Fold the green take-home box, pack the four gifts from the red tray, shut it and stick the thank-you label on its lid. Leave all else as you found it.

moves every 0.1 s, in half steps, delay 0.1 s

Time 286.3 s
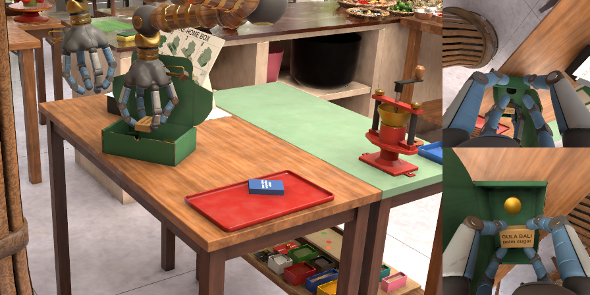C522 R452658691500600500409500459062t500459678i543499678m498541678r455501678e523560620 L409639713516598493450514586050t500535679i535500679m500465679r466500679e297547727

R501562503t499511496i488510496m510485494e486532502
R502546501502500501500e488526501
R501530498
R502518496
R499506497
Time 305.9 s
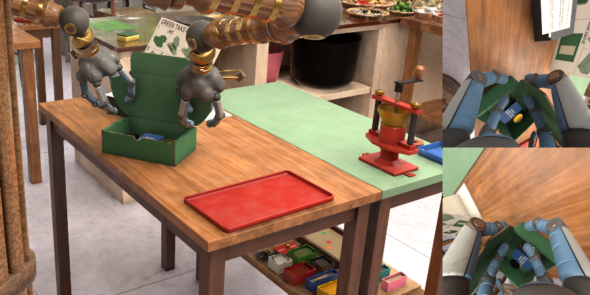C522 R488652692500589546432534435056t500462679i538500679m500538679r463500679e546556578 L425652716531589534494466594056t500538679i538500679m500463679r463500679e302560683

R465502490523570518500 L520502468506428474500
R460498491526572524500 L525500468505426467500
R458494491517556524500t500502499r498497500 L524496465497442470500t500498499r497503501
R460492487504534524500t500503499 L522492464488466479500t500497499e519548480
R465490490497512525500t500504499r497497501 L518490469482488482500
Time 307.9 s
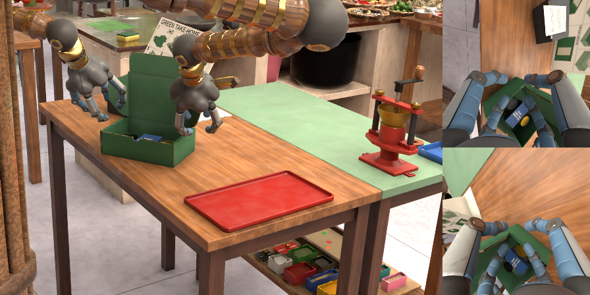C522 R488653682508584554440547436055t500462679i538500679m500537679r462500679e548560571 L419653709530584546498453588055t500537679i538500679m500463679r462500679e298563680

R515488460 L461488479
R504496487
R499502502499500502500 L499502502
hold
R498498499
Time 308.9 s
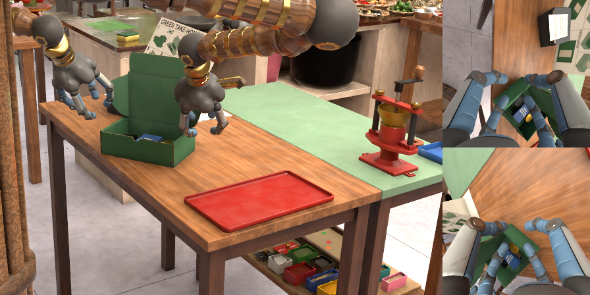C522 R491650674507584554439547436056t500462679i538500679m500537679r462500679e552557562 L411650704530584546498453588055t500537679i538500679m500463679r462500679e290561678

hold
hold
R527494495495500506500 L475494515493502497500
R554488493491498514500 L452488535485502495500
R570482498487496518500 L443482548478504494500
R572480502486496520500 L446480552474504494500
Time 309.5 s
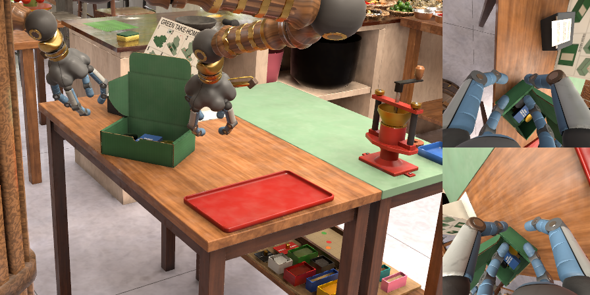C522 R498649673501586550437540433056t500462679i538500679m500537679r462500679e553552559 L405649709533586539498460591055t500537679i538500679m500462679r462500679e284557676

R565478516485496522500e505452498 L461478557472504493500e475464492
R539474543483496525500e497506516 L498474559472504493500e499512497
R512470566482496527500e486550538 L532470558470504492500e531530513
R492468576483496525500e477566560 L555470556470504492500e562522528
R477470580484496523500e470550581 L571470550473506491500e581516535
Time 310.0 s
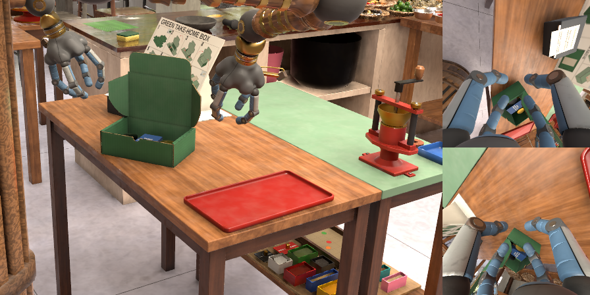C522 R509643683480591537433515427056t500462679i538500679m500537679r462500679e554545561 L404643724539591514500485599055t500537679i538500679m500462679r462500679e280552676

R474474572486496520500e468526584 L569472540478504491500e580514532
R475478557490498515500e470514575 L556478527483502494500
R460490523496500509500e481512544 L541490493490502497500
R442504492e490508520 L534504457
R442508478 L527508444
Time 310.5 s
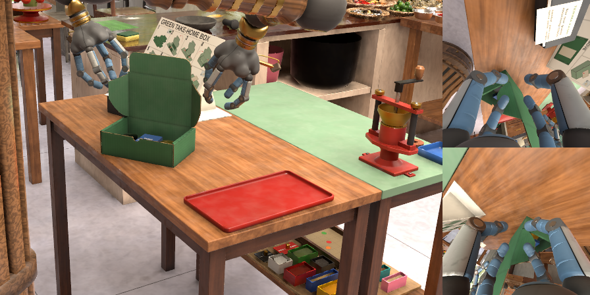C522 R500639697466590527434498425056t500462679i538500679m500537679r462500679e548552577 L420639729543590497503502600055t500537679i538500679m500463679r462500679e298554683

R454502480 L519502451
R458496486m500501500 L522498460
R453494491 L530494461m499499500
R463494493 L523494471
R484496497 L509496486
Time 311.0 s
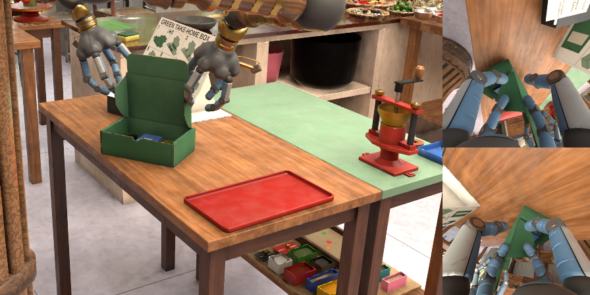C522 R488639694466590528434499425055t500462679i538500679m501537679r462500679e547552578 L427639717543590497503502600054t500537679i538500679m501463679r462500679e299555683

Rm498502501 Lm498498501
Rm497502501
Rm496503501 L499498497m497498501
R495504496 L498502495
R492508494e496502509 L500508491m497497500
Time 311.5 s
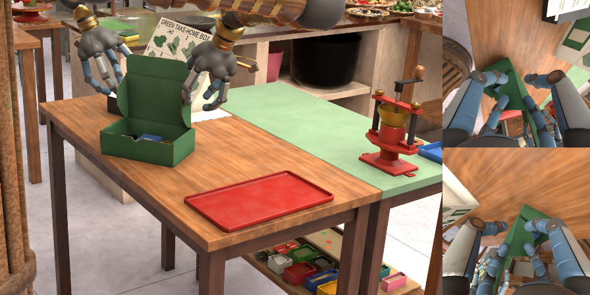C522 R487639694466590528434499425055t500462679i538500679m502537679r462500679e547552578 L427639717543590497503502600055t500537679i538500679m501463679r462500679e300555683

R487512480m497502500 L494512479e496502498
R483512467 L489514463
R482518460m497503501 L485518457m498497501
R483526458 L487526458
R489524472r500501500 L491522473r501500500
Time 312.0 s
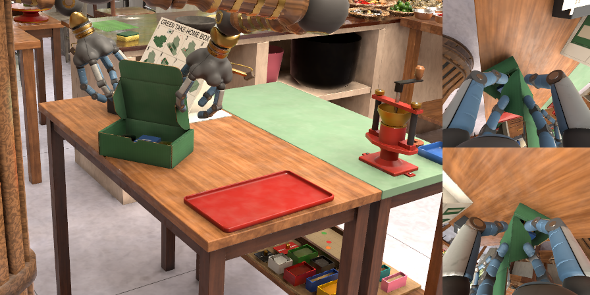C522 R483643687466590528434499425055t500462679i538500679m500537678r462500679e548553575 L425643709543590498503501600055t500537679i538500679m500463678r462500679e297556682

R494510490 Lm498497502
L499502497
Lr501500499
Rm499502501r501502500
R497500496 L497500496
R494504486 L495504488r501499500
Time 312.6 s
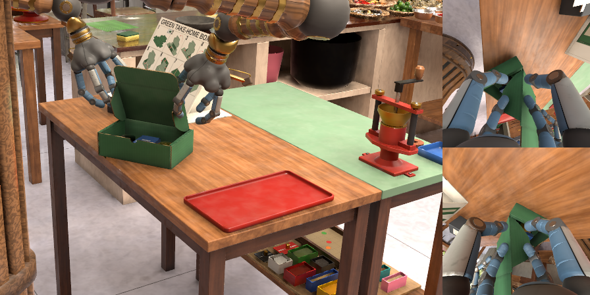C522 R483645684466590528434498425057t500462679i538500679m499539679r462500679e549555573 L424645707543590497503502600056t500537679i538500679m500462679r462501679e296558681

R488512474500502500500e503504490 L489512477
R488522470m499501500e502506492 L489520472
R489528472 L490526475m498499500
R492532480m498500500 L492530480500502500500
R492530485 L494530484m498500499e504514497
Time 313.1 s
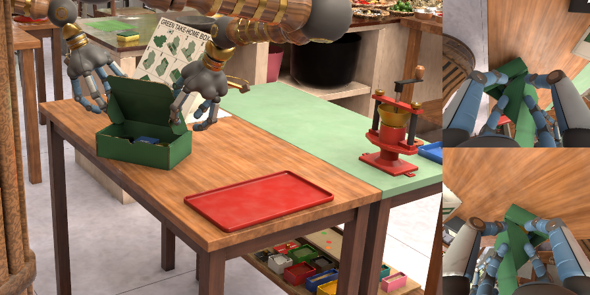C522 R481648680466590528434498425058t500462679i538500679m500539679r461499679e550556570 L422649703543590498503501600057t500537679i538500679m500461680r461501679e293560680

R495520491m497499500r503502500 L495522491r502498499
Lm497500499
L499502497r503498499
Rr504502499 Lm497500500
Rm496499500 Lm497500500
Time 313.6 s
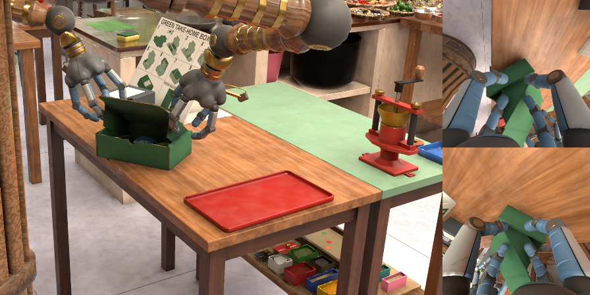C522 R480654677466590528434498425057t500462679i538500679m501538679r461500680e549559568 L421654701544590497504502600056t500537679i538500679m500462678r461501679e292562679

L498500499r504497500
L496500500m497501501
Rm496499499r504501498 L495508506511500492500
R499500497 L497518512522500482500r505498498
R502496496m496499499r504501498 L499520515522498482500r505499498
R507490495 L505518513519498489500
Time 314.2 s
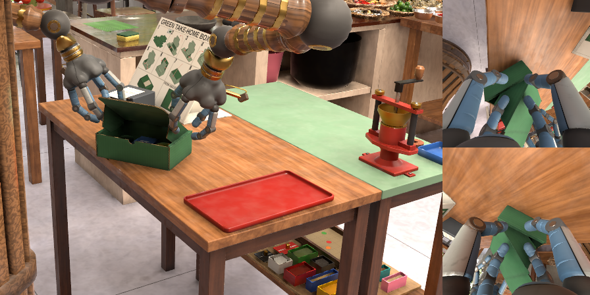C522 R480654677466590528434498425056t500462679i538500679m500538679r462500679e549559569 L421656703550587504504494600055t500537679i538500679m499463679r461499680e288566676

R512478493m496500500 L505518507524500492500
R517466493r500499500 L500516500534500490500m499499500r504499499
R512470493m501501501r498499501 L498510495529500490500
R505484498m503501501 Lm502496502
Rr498499501 L500508500504498500500m503494503
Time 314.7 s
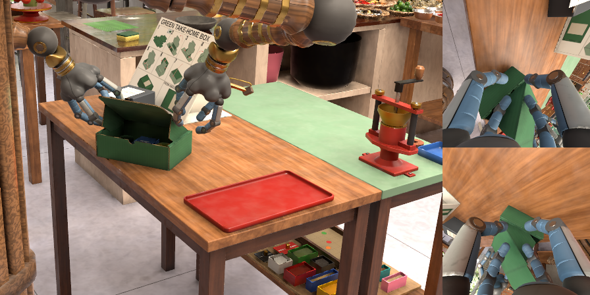C522 R483648675466590528434498425055t500462679i538500679m497537678r464501678e551556566 L422658705559578522502471596051t500537679i538500679m496466677r462502679e281577668

Rm502500500 Lm504493503r504496499
Lm505492503r504495499
Lm505491504
R499498497 Lm506490504r504495499
Lm506489504r504495499
R500500500 Lm507489505
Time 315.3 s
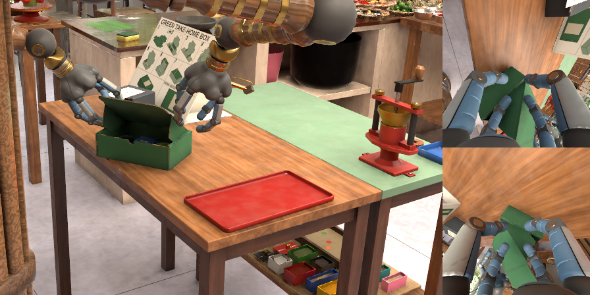C522 R483648676466590528434498425056t500462679i538500679m500538679r463500679e551556566 L422658705560577523502470595052t500537679i538500679m497466677r463501679e281578667

Lm508488505r503494499
Lm508487505
Lm509487505
Lm509486505
Rt500488500i502500500m500494501r497500500 Lm509485505
Lm510485505r502495498
Rt500487500r498500500 Lm510484506
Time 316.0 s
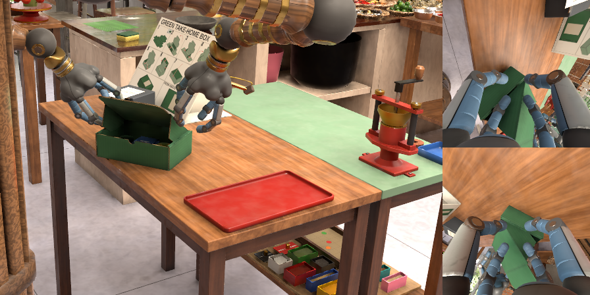C522 R484648676466590528434498425060t500456679i539500679m500536680r462500679e551556566 L422658705560577523501470595052t500537679i538500679m498465677r463500679e281578667

Rt500485500m500494500 Lm511483506
Rt500485500m500494500
Rt500487500m500494500 Lm511482506
Rm500494500 Lm511481506r501496500
Rm500494500 Lm512481506
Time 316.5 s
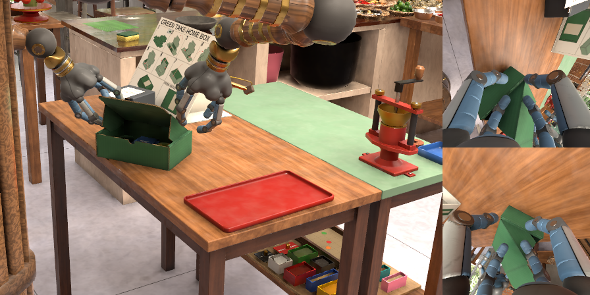C522 R484648676466590528434498425073t500435679i540500679m500527680r460500679e551556566 L422658705560577523501470595053t500537679i538500679m498465678r463499678e281578667

Rm500494500 Lm512480506r501497500
Rm500493499 Lr501497500
Lm513479506
Lr500498500
Rm500498499 Lm513478506
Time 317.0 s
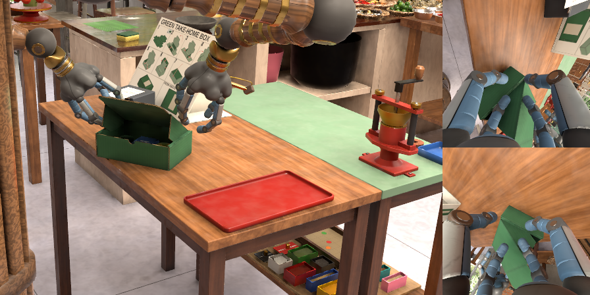C522 R484648676466590528434498425065t500433679i540500679m500518679r460500679e551556566 L422657705560577523501470595053t500537679i538500679m499465678r463499678e281578667

R497492501501500498500 Lm513477506r500498501
R487472509503496490500 Lm514477506r500499501
R473452518502492481500e493446552 Lm514476506
R457434524503488475500e485428573 Lr499499500
R446428520504488469500e476422582 L498514499m514475506r499500500
R432438503505486467500e470428581
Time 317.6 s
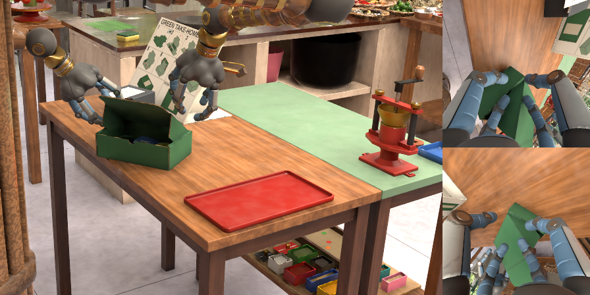C522 R479639679475593528438507422065t500433679i540500679m500517679r460500679e550546575 L422657705560577523501470595053t500537679i538500679m499465678r463499679e281578667

R422452482506486470500e464438578 Lm514474506
R416466466506486470500
R415474461505488471500 Lm514474506
R416476462504488473500 Lm514473506
R422478464503488475500
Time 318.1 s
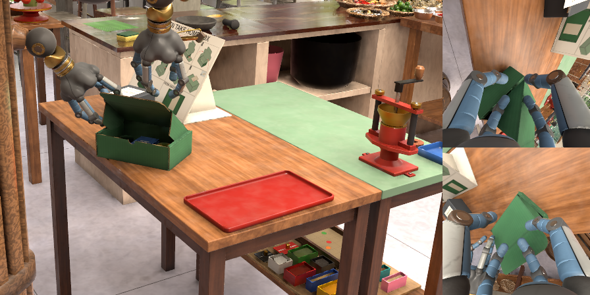C522 R461627676498595531452526416065t500433679i540500679m500517679r460500679e540529595 L422657705560577523501470595054t500537679i538500679m500464678r462499679e281578667

R435482469502490477500 Lr501500500
R453488477502494483500 Lm515472507
R477494489
R495498496 Lm515472506r501500499
Lm515471506
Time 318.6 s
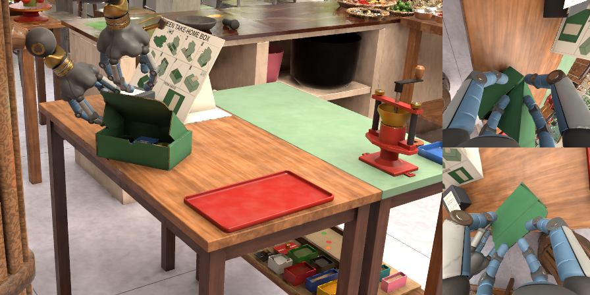C522 R444623669514593534465537414065t500433679i540500679m500517679r460500679e528524611 L422657705560577523501470596054t500537679i538500679m499463679r462500679e281578667

hold
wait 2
R501500498
Lm515470505
hold
R501500498 Lm516470505
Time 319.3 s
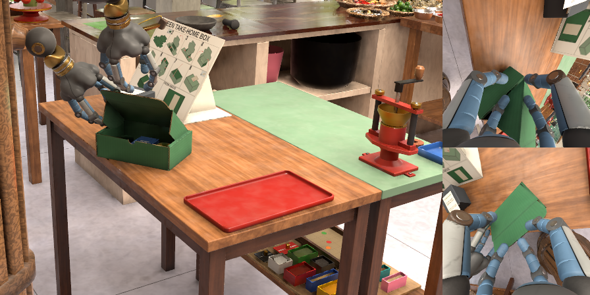C522 R445623669513593534465537414065t500433679i540500679m500517679r460500679e528524611 L422657705560577523501470595055t500537679i538500679m500463679r462500679e281578667

hold
Lm516469505r501499500
R502502501493498501500
R504508502484498506500
R502516496486500506500 Lr502500500
R496522485e499512502
R493528477514500494500 Lm516469505
